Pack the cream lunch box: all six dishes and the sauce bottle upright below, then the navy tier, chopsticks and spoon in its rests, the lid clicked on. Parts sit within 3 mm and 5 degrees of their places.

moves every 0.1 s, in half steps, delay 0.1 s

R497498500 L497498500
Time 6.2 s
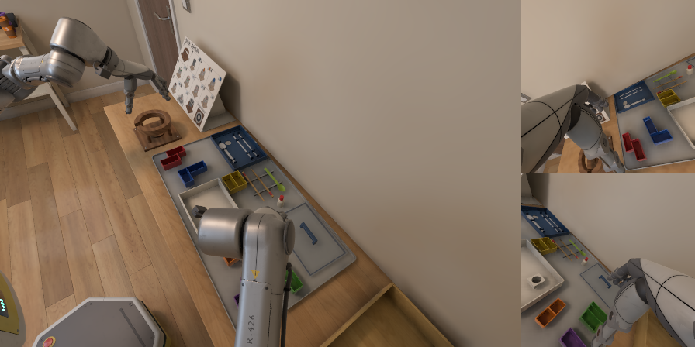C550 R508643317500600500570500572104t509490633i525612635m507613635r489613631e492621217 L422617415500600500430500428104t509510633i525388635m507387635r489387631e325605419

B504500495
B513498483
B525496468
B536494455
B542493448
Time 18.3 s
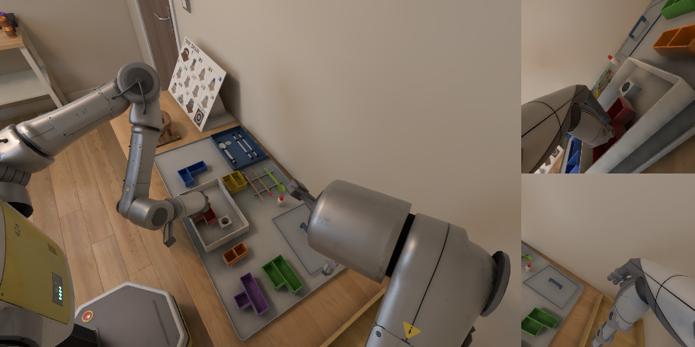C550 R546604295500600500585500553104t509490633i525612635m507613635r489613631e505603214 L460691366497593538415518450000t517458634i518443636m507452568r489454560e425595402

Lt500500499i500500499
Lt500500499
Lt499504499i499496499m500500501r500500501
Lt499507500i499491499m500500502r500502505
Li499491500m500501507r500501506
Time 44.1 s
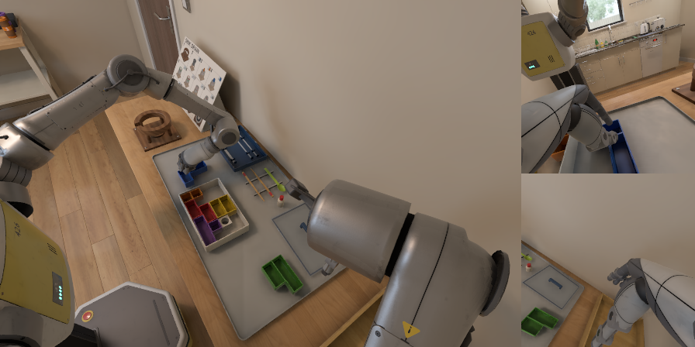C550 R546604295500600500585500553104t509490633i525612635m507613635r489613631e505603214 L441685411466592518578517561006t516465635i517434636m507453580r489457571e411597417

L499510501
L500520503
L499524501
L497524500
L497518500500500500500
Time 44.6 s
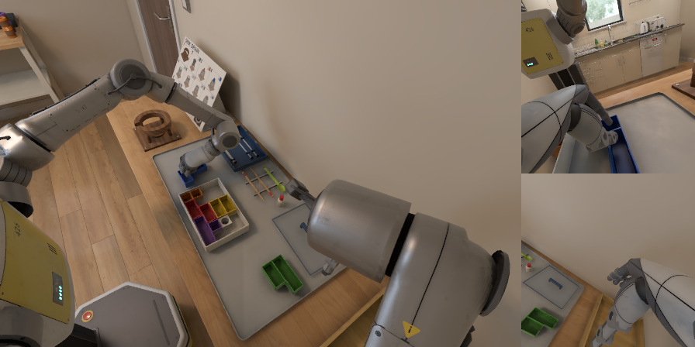C550 R546604295500600500585500553104t509490633i525612635m507613635r489613631e505603214 L441689412466592518578517561006t516465635i517434636m507453580r489457571e412600417

L497512500t500497500i500502500
L497506500t501494500i500506500
L497504500
Lt501495500i501506500
Lt501495500i501506500
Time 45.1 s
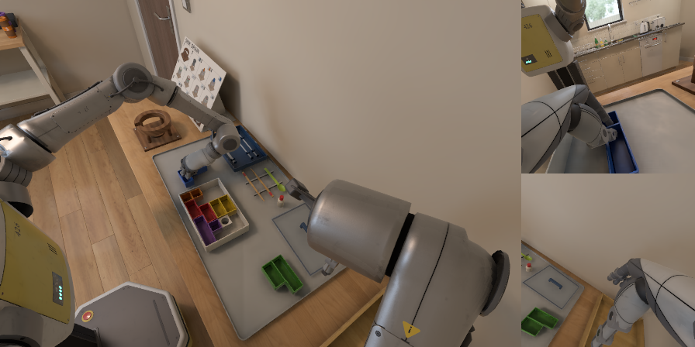C550 R546604295500600500585500553104t509490633i525612635m507613635r489613631e505603214 L441692412466592518578517561000t517460635i517439636m507453580r489457571e412602417

Lt501495500i501505500
Lt500499499i500503499
L497496500t502484494i503518493m500500499r500500498
L499488499500498500500t504468484i506531483m500500496r500500497
L500472497500494500500t506456475i508537475r500500497
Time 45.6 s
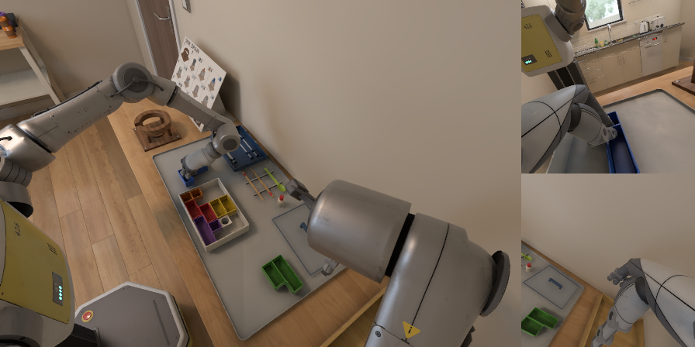C550 R546604295500600500585500553104t509490633i525612635m507613635r489613631e505603214 L441692412466592518578517561000t517459635i518446635m507453579r489457570e412602417

L509444489500480500500t506456475m500500497r500500497
L519420479499462499500t506457475i508538475m500500497r500500497
L531420466499442499500t506458476m500500497r500500497e483476506
L540436455500424500500t506459476m500500497r500500497e479492513
L546464449499416501500t506459477m500500497r500499497e464518527
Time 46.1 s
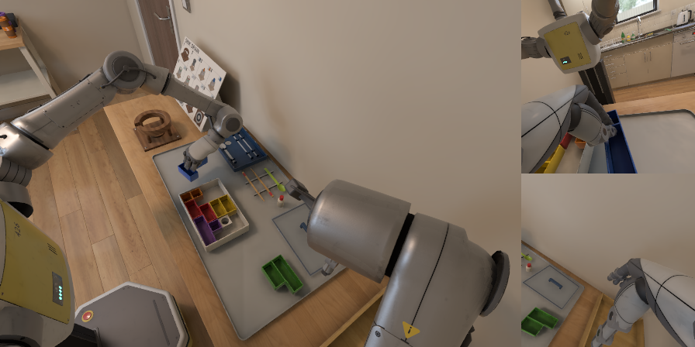C550 R546604295500600500585500553104t509490633i525612635m507613635r489613631e505603214 L447676405463593506553516583000t517456634i518444635m507453573r489457565e408596418

L543488449497412500500t506459477i509540475m500500497r500499497
L541502451497412497500t506459477m500500497r500499497
L541504448497412497500t506460477m500500497r500499498
L541504445499410499500t505461477i509542473m500499498
L540504447500410497500t505461477m500499498r499498499
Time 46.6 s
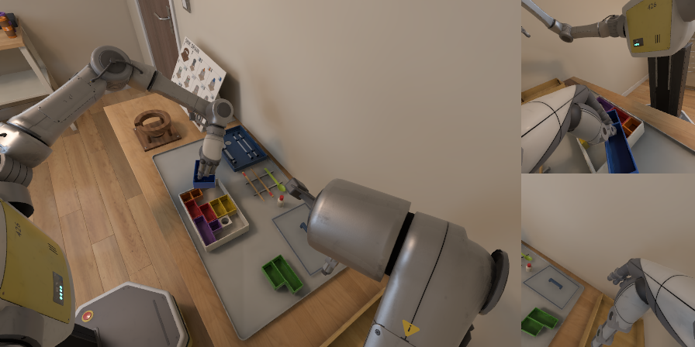C550 R546604295500600500585500553104t509490633i525612635m507613635r489613631e505603214 L459673390470592477477517596000t518455634i518443636m507453569r489455561e396597426

L540504447499410496500t505461477e436490524
L541504445499410496500t505461477e445490518
L540506444500410497500t505461477
L540506444500412497500t505461477
L540504441501410496500t505461477
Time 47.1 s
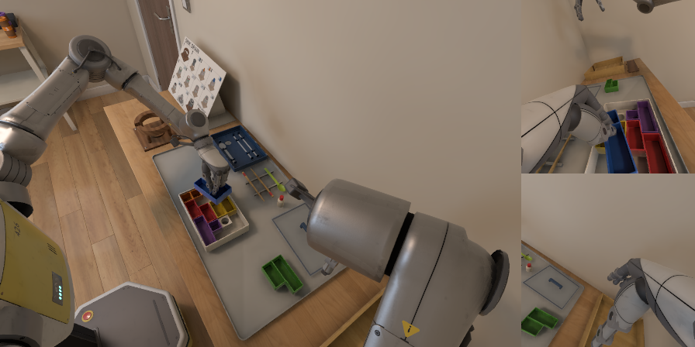C550 R546604295500600500585500553104t509490633i525612635m507613635r489613631e505603214 L472675375496593462414516549000t518455634i518443636m507452567r488453560e381593431

L540504441503410497500t505461477
L540504438501412499500t505461477
L540504438501412499500t505461478
L536504442503418497500t505461478
L530504448503428497500t505461478
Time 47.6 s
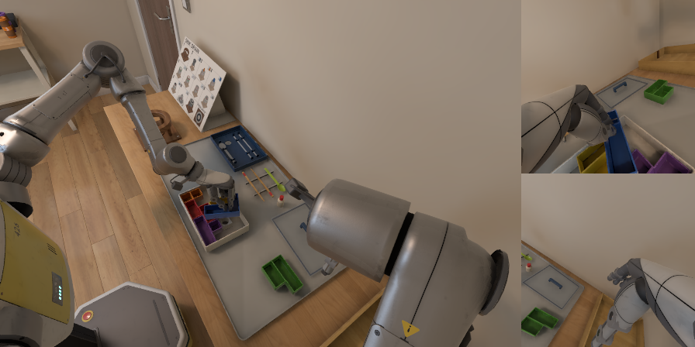C550 R546604295500600500585500553104t509490633i525612635m507613635r489613631e505603214 L485676359525593472406516472000t518455634i518443636m507452567r488453560e392595428

L520504463504450499500t505461478e592506443
L510502479503472500500t505461478e555500462
L503498492501488499500t505461478e526500480
Lt505461478
Lt505461478
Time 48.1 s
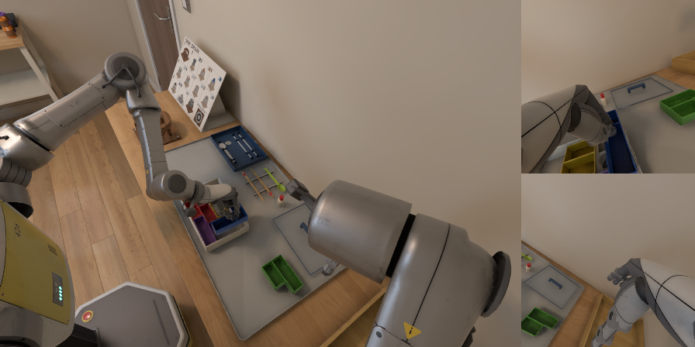C550 R546604295500600500585500553104t509490633i525612635m507613635r489613631e505603214 L490677353533593482420518443000t518455634i518443636m507452567r488453560e411596416

Lt505461478
L497502500t505461478
L496514499499498504500t505461478
L497528497497496506500t505461478
L497528497499496504500t505461478
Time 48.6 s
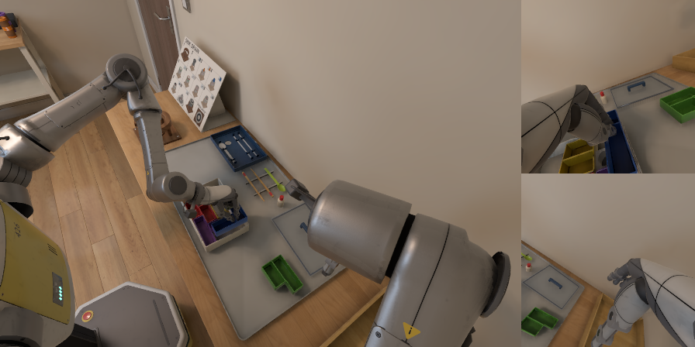C550 R546604295500600500585500553104t509490633i525612635m507613635r489613631e505603214 L489679353531593482420516442000t518455634i518443636m507452567r488453560e412597416

L497524500499498501500t505461478
L497524500t505461478
L497526500t505461478i509542473e509520497
L497526500t505461478
L497526500t505461478
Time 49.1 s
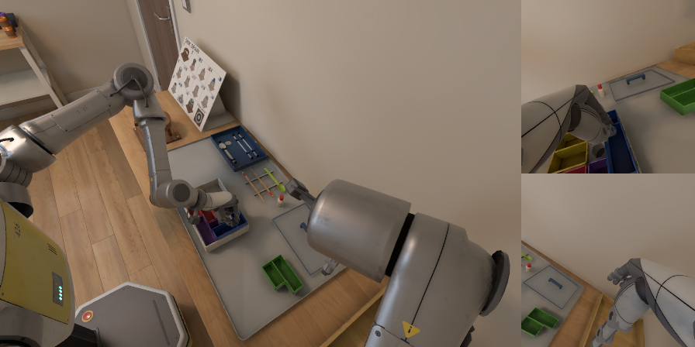C550 R546604295500600500585500553104t509490633i525612635m507613635r489613631e505603214 L489687353530594482420514441000t518455634i518443636m507452567r488453560e414603415

L496520501t505461478
L497512503t504470485i507533482
L497506500t501489496i502512495
L497504500t500500499i500499500
Lt500500499
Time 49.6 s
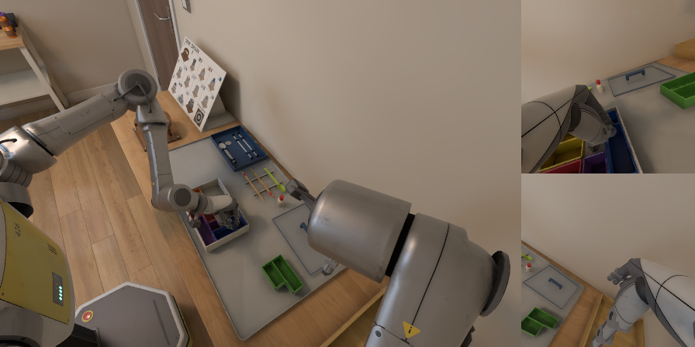C550 R546604295500600500585500553104t509490633i525612635m507613635r489613631e505603214 L489691353530594482420514441000t517457634i518443636m507452567r488453560e415607415

Li500499500
Lt500499500i500499500
Lt500502500i500497500
Lt499506500i499493499m500501503r500501503
Lt499508500i499493499m500501505r501503506
Lt499505501i499495500m500503506r501503507
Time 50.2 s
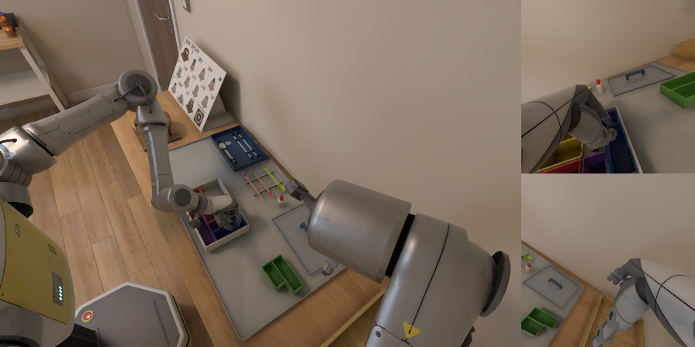C550 R546604295500600500585500553104t509490633i525612635m507613635r489613631e505603214 L489691353530594482420514441001t517461634i517437635m507452569r489454562e415608416

L497492500m500501507r500502507
L497478500m500500505
L499466499i500501500m500499505r500500503e497470497
L499460499
L509466489503500503500
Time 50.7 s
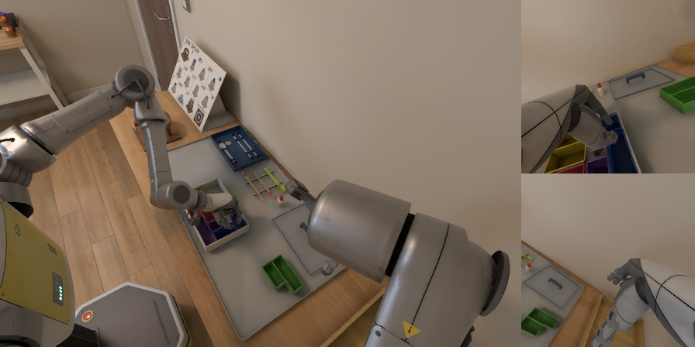C550 R546604295500600500585500553104t509490633i525612635m507613635r489613631e505603214 L489686352530594482420514441005t516465635i517434636m507453578r489457570e415604415

L527480468507500504500m500500502r500500501
L553492442511500506500e571482424
L576498417517500509500e594478388
L591496399521500510500e600482359
L596496392523500511500e590490347
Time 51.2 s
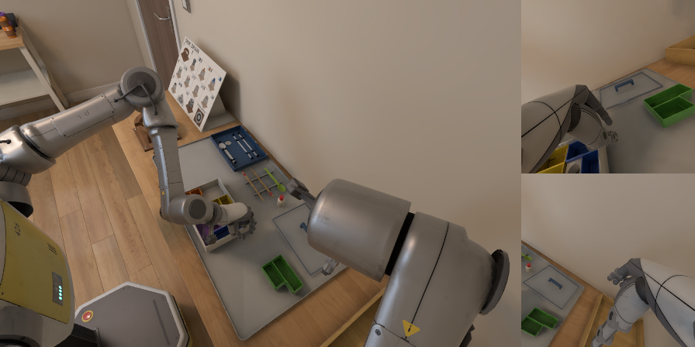C550 R546604295500600500585500553104t509490633i525612635m507613635r489613631e505603214 L503683339524597491419515443005t516465635i517434636m507453580r489457571e428597400

L591496396523500511500
L584494403520500509500
L567498423515500507500e542524377
L543506452511500503500
L520510478
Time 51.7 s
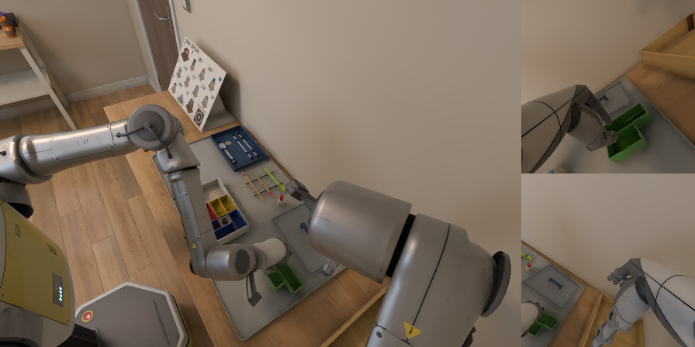C550 R546604295500600500585500553104t509490633i525612635m507613635r489613631e505603214 L524684314514599508418517446005t516465635i517434636m507453580r489457571e445598363

hold
hold
hold
L497500500500500500500
hold
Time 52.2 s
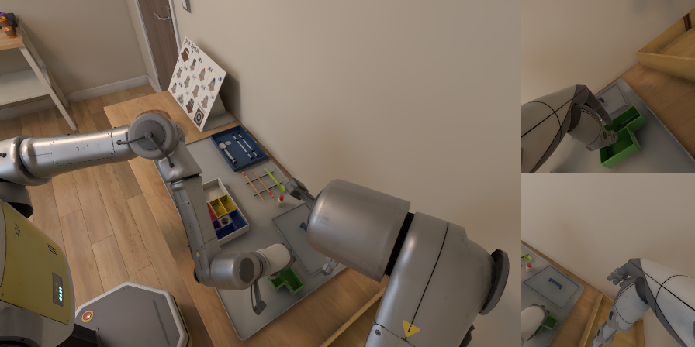C550 R546604295500600500585500553104t509490633i525612635m507613635r489613631e505603215 L526685313515598510418518446005t516465635i517434636m507453580r489457571e446600358

hold
L499508501
L499518501
L500524500
L499522501
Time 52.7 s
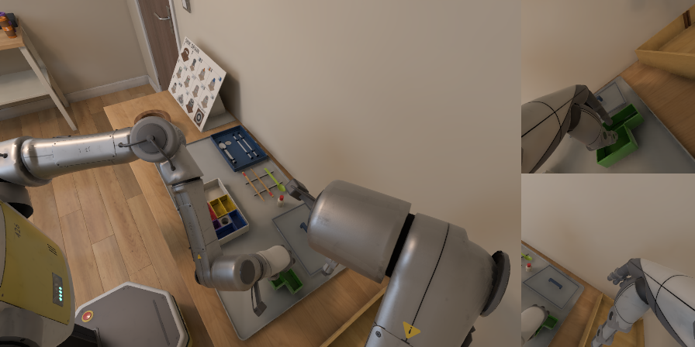C550 R546604295500600500585500553104t509490633i525612635m507613635r489613631e505603214 L526688313515598510418518446005t516465635i517434636m507453580r489457571e447602357

L497518500
L497512500t501497500i500502500
L497506500t501494500i500505500
L496502501t501494500i500506500
Lt501494500i501506500
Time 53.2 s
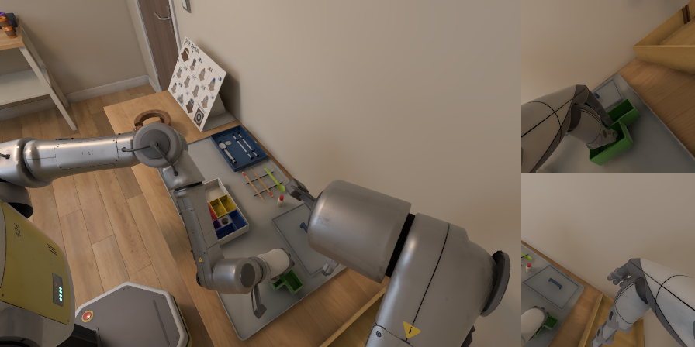C550 R546604295500600500585500553104t509490633i525612635m507613635r489613631e505603214 L526692313515598510418518446000t517461635i517437636m507453580r489457571e447606357

Lt501495500i501506500
L499498501500498500500t500498500
Lt502484494i503517493m500500498r500500498
L497498500t504469485i506531483m500500496r500500497
L497496500t506459475i509539473r500500497
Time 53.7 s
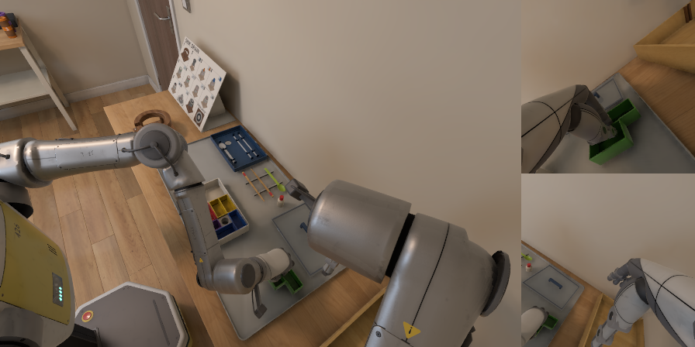C550 R546604295500600500585500553104t509490633i525612635m507613635r489613631e505603214 L526692313514598510418518445000t517457635i518443636m507453579r489457570e448606357

L496484501t505460476i508538474m500500496r500500497e499490499
L491470506500504500500t505460477i508540475m500500497r500500497e496476507
L477444525500516500500t505461478i509540475m500500497r500500497e483448545
L460424548500528500500t505461478m500500497r500500497
L439432577500544500500t505462478i509541473m500500497r500499497
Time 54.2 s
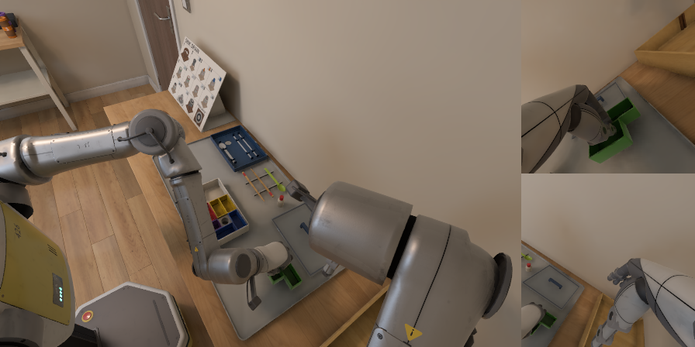C550 R546604295500600500585500553104t509490633i525612635m507613635r489613631e505603214 L524684316516598509414518452000t518454633i518442636m507453574r489457566e446600361

L419456597500558500500t505462478m500500497r500499497e419452663
L410480608499566501500t505462478m500500497r500499497e400474672
L407492608499568501500t505462478i509541474m500499497r500499498e384496665
L407500608499566501500t505462478e373508647
L409502607499566501500t505462478m500499498r500498499e366508626
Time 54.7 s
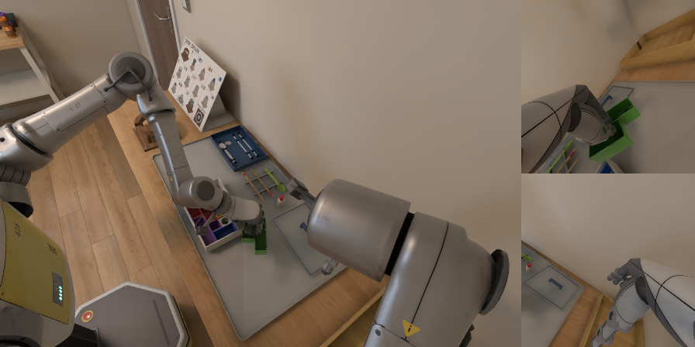C550 R546604295500600500585500553104t509490633i525612635m507613635r489613631e505603214 L503676342519598500402519504000t518454634i518442635m507453569r489455561e423589402

L407500608500568503500t505462478m500499499
L409500610500568503500t505462478
L409500610499568501500t505462478
L410500608499566501500t505462478
L417500601500562503500t504462478
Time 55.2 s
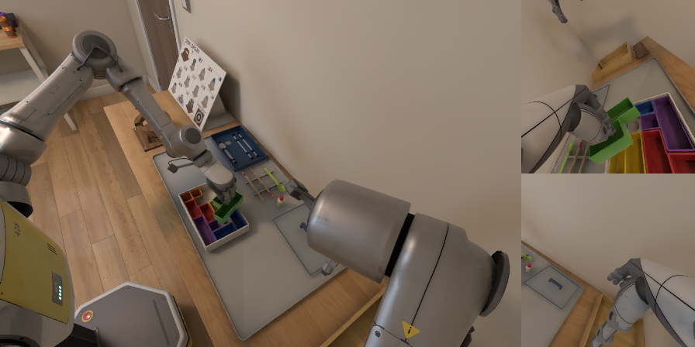C550 R546604295500600500585500553104t509490633i525612635m507613635r489613631e505603214 L479676370516598490422519560000t518454634i518442636m507451568r489453560e389588427

L427500588500554503500t504462478e467492507
L449508562499538504500t504462478e482512510
L470514535500522503500t504462478e496524510
L487510515t504463478e503518506
Lt504463478
